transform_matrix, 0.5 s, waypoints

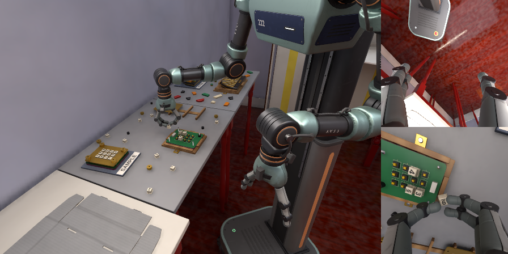R 421 -319 67, 0 0 -100, 95 -32 0, 6, tips 0 -15 130, 12 11 132, -12 6 130. L 263 250 115, 0 0 -100, -21 98 0, 126, tips 0 75 145, 12 -74 147, -12 -74 147. Base. Camera 546 602 621, -21 -82 -53, -96 28 -6
right matrix: 0.321 0.947 0.003 0.421 0.947 -0.321 -0.005 -0.319 -0.004 0.004 -1.000 0.067; gripper: 0.006; thumb: 0.000 -0.015 0.130; index: 0.012 0.011 0.132; middle: -0.012 0.006 0.130
left matrix: -0.977 -0.212 -0.001 0.263 -0.212 0.977 0.002 0.250 0.000 0.003 -1.000 0.115; gripper: 0.126; thumb: 0.000 0.075 0.145; index: 0.012 -0.074 0.147; middle: -0.012 -0.074 0.147
base: 0.000 0.000 0.000

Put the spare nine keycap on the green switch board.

right matrix: -0.508 0.861 0.001 0.351 0.861 0.508 0.000 -0.270 -0.001 0.001 -1.000 0.062; gripper: 0.000; thumb: 0.000 -0.012 0.129; index: 0.012 0.007 0.130
left matrix: -0.977 -0.212 -0.001 0.263 -0.212 0.977 0.002 0.250 0.000 0.002 -1.000 0.115
